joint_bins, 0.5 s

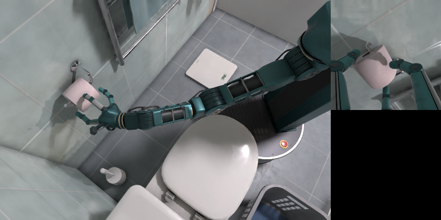R joints -10 65 40 -32 -38 96, 863 -27 251, 70 -72 5, -63 -58 52, 94, tips 0 -74 152, 16 9 149, -64 37 152. Torso joints 175. Camera 632 354 988, -6 -37 -93, -99 16 1

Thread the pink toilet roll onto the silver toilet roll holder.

128 128 128 128 128 128 239 128 127 129 149 140 129 128 128 129 128
